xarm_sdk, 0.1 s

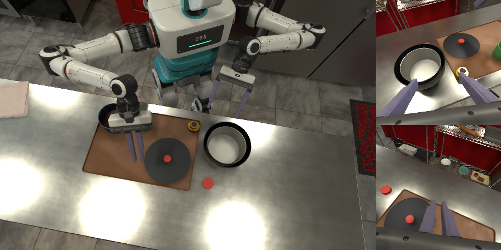R 515 -382 1147, 64 -16 -75, -24 -97 1, 14. L 436 -9 1109, 51 -48 -71, -69 -73 0, 108. Camera 723 -302 1883, -33 16 -93, 36 93 3
right.set_servo_cartesian([514.6, -381.9, 1146.5, 179.6, -41.5, -13.7])
right.set_gripper_position(96)
left.set_servo_cartesian([435.8, -8.9, 1109.1, 179.7, -44.4, -43.2])
left.set_gripper_position(717)

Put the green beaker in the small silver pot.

right.set_servo_cartesian([514.6, -387.5, 1147.7, 179.7, -41.8, -14.5])
left.set_servo_cartesian([435.3, -14.5, 1109.3, 179.4, -45.0, -43.8])
